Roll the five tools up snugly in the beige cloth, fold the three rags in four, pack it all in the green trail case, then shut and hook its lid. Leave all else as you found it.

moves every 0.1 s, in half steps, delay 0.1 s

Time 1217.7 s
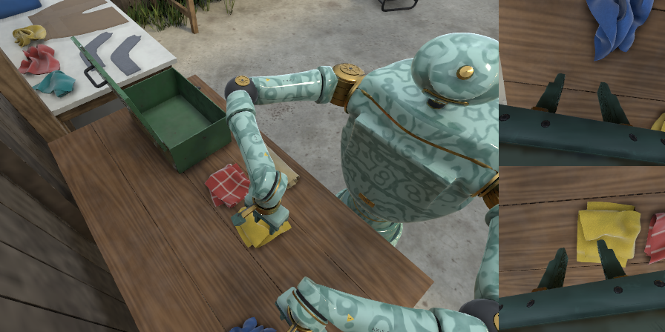C554 R509686330500600500426500567045e492624400 L519693267491599493444501583049e598634260

R502496505500498500500 L472506493
L489502499
hold
L502498501499502502500
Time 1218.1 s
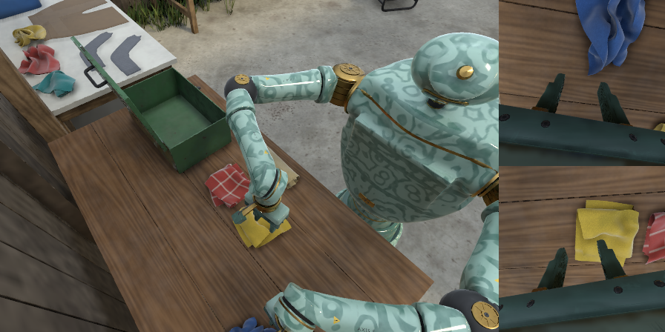C554 R509685330500600500425500566045e492623401 L514694265490599491444501583049e592636264

hold
hold
L499498502
hold
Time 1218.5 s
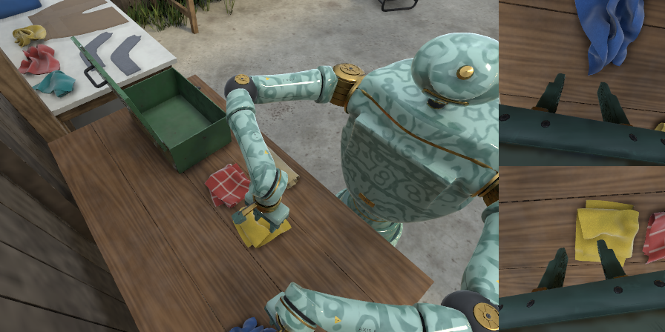C554 R509685330500600500425500566045e492623401 L514694265489599491445501583049e593636264

L496506503501504498496
L491518504504510497500
L486534506505516494500
L486546506506520492500
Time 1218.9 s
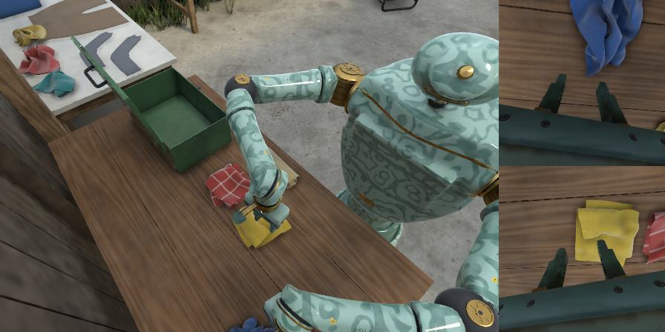C554 R509685330500600500425500566045e492623401 L513697266490599494449501586045e591637265

L490554506504518496500
L496558504503510499500
L499550502
L499536502
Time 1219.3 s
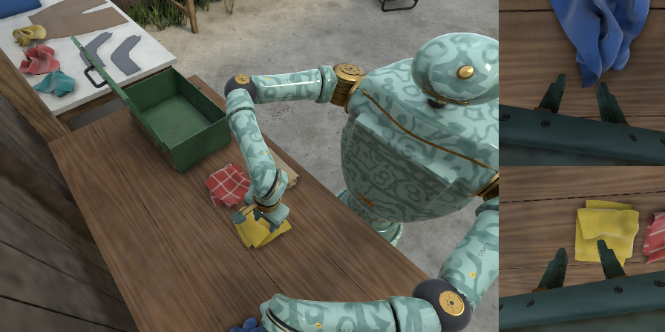C554 R509685330500600500425500566045e492623401 L511709266494600498458499591045e587644271

L499522502
hold
hold
hold
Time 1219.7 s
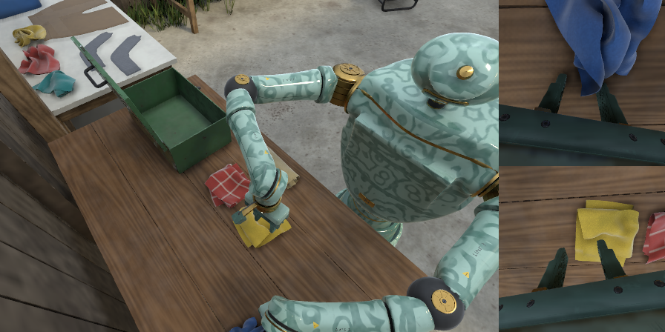C554 R509685330500600500425500566045e492623401 L510713267493600497458499591045e586647273

hold
hold
L501498498
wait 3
L498502499500500500484
L496502498500500500470
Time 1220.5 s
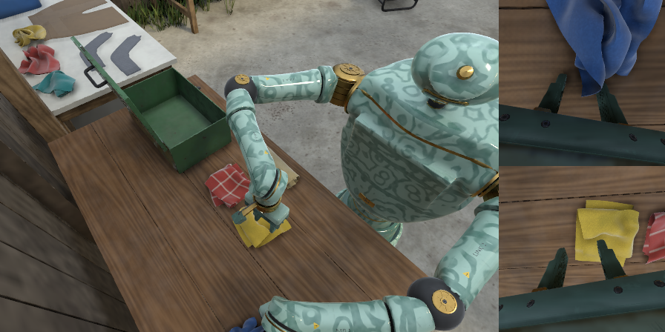C554 R509685330500600500425500566045e492623401 L510713266493600497458499591045e586647272

hold
hold
L502500501500500500492
L502500501500500500492
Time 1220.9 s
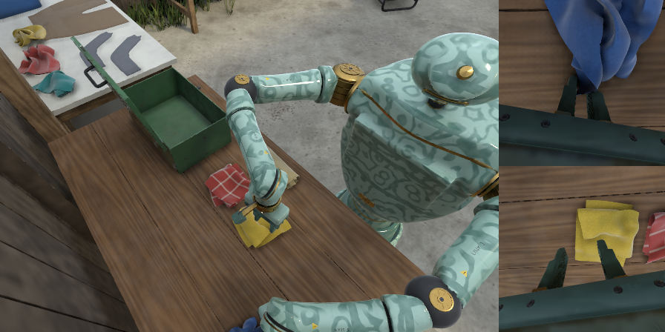C554 R509685330500600500425500566045e492623401 L510713266493600498458499591015e585647273

L500498500500500500495
L500498500
hold
hold
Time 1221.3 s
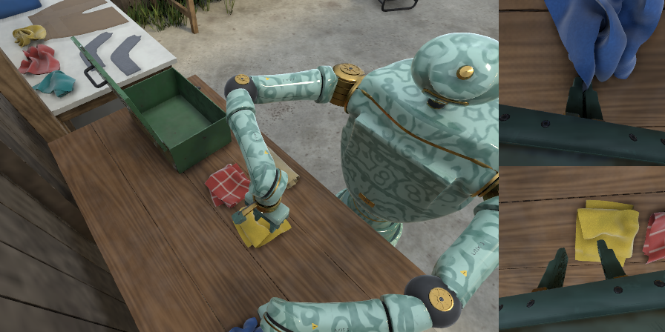C554 R509685330500600500425500566045e492623401 L510713266493600498458499591002e585647274

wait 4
R503500495500498500505 L512482504
R504500488500496500500 L525466508
R506498483500494500500 L542462515498502499500
R508498479500494500500 L553470520499502497500
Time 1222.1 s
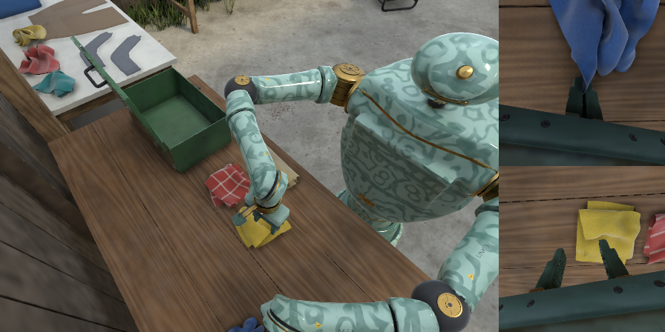C554 R509685329500600500424500565050e492624400 L512710267493600497458500591002e588646270

R509498478500492500500 L561480522502504496500
R507498477500492500500 L564488524503506495500
R507498477499492502500 L566490525503506495500
R507498477499492502500 L570492526503506495500
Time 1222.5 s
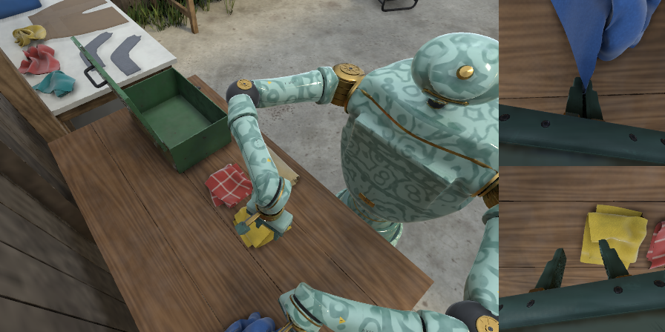C554 R510685324500600500421500561050e494623395 L524705271494600497461501592002e599643260

R507500477500492500500 L573494528503506495500
R509500478500494500500 L575496529503506495500
R507500477500494500500 L579496531503506495500
R506498479498492499500 L579498531503506495500
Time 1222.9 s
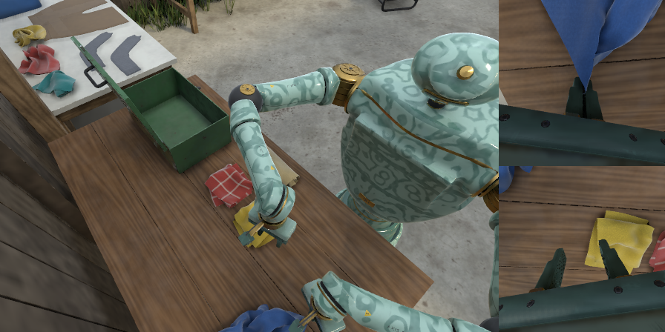C554 R512685319500600501417500556050e496623390 L539704277497600498465500593002e609641253

R506498483498494499500 L566498525503504495500
R504498488499496502500 L548498520502504496500
L526498511
R501500498
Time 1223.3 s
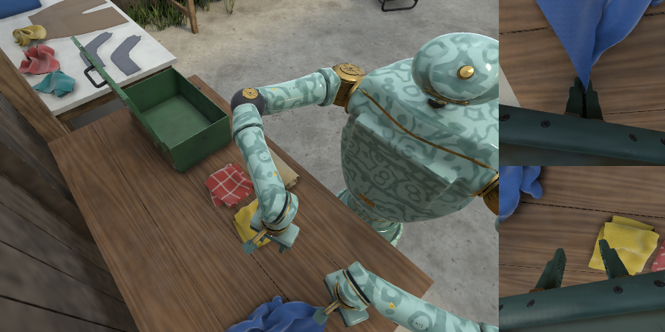C554 R513685315500600500415500553050e497623386 L553704282499600500468500595002e618640250

R502500501 L502500501
hold
hold
hold
R514502494500498500500 L517498506500502500500
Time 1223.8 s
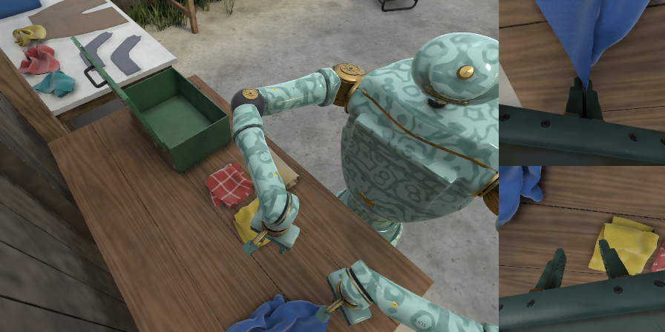C554 R513685315500600500415500552050e497623386 L554704282499600500468500595002e618640249

R529508483500496500500 L534498513501504498500
R544512475500494500500 L552498517501506498500
R550516472500492500500 L562498520500508500500
R553518471500492500500 L564498524500508500500
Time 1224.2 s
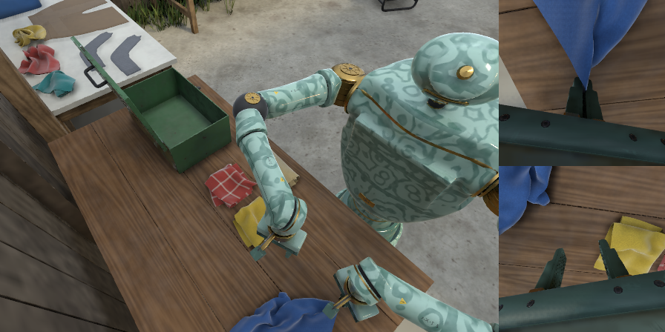C554 R518687312500600500413500550050e499624382 L560704284500600500470500596002e623639248

R553516471498492499500 L562498523501508498500
R543512477498494499500 L552498517501506498500
R530508486500496500500 L536498514501504498500
R514504494 L519500507
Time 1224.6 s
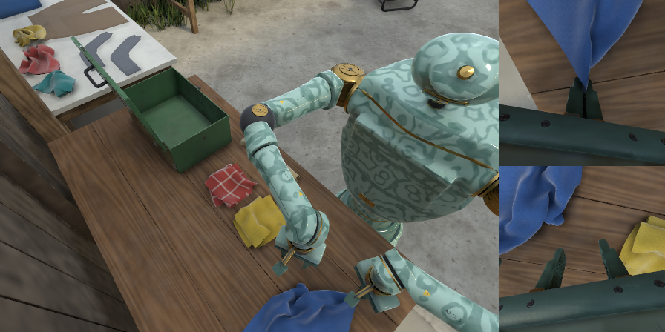C554 R529690306500600500411500545050e503627374 L573704288500600500475500597002e631639246

L505500503
R500500500
hold
R502500501500498500496
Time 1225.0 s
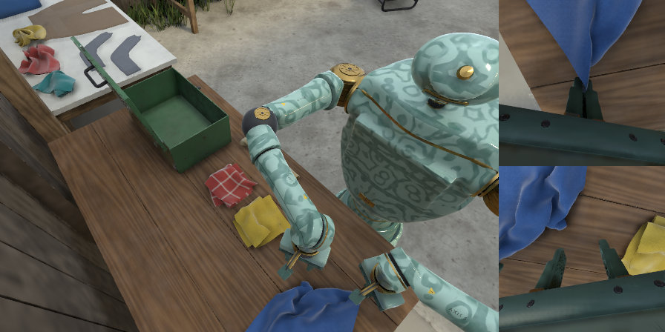C554 R531691305500600500410500545050e504627372 L575704289500600500476500597002e632639246

R505504494500492500500
R507512486500484500500
R510520480500476500500
R512528477498470499500
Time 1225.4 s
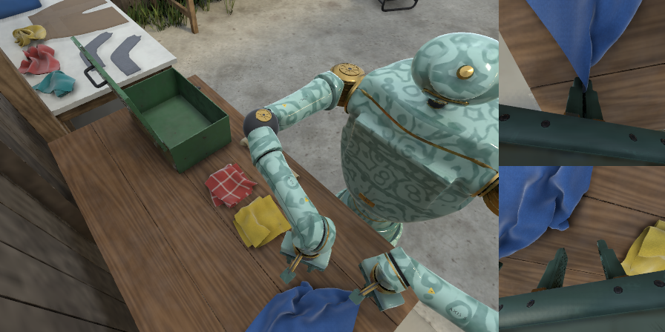C554 R531693303500600500408500539046e506628371 L575704289500600500476500597002e632639246

R512536477498466499500
R510540480500464500500
R508542484500468500500
R507546486499474502500
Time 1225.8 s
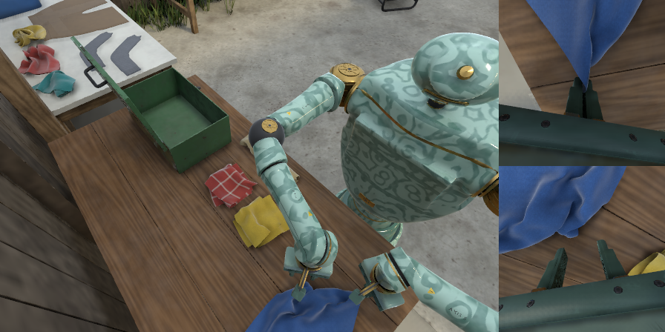C554 R534700299501600500401501516046e509631366 L575704289500600500476500597002e632639246

R505540491497482501500
R503530495498488499500
R501516498500494500500
hold
